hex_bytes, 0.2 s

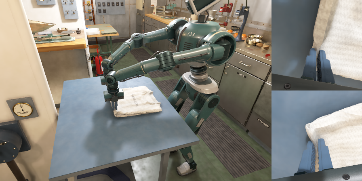R -181 623 1003, 0 100 0, 96 -1 28, 8. L -129 623 813, 0 100 1, 96 0 28, 5. Base. Camera 1490, 0 52 85, 100 0 0

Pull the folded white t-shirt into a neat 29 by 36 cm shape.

800800800800800800ED1800800800800800800FAC992800801
